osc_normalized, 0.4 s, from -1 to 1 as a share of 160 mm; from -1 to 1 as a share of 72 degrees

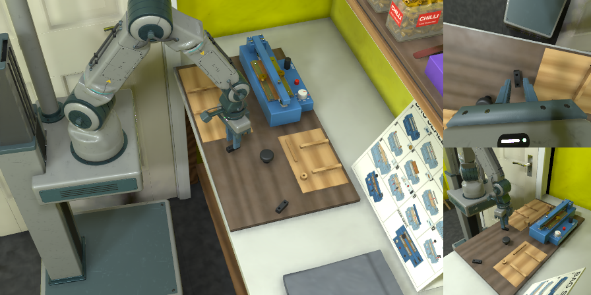R 449 -37 53, 0 0 -100, -36 93 0, 26. Camera 217 -1179 1383, 11 64 -76, 98 -17 0

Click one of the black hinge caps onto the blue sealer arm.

[0.001, 0.000, -0.111, 0.000, 0.000, 0.000, 0.53]
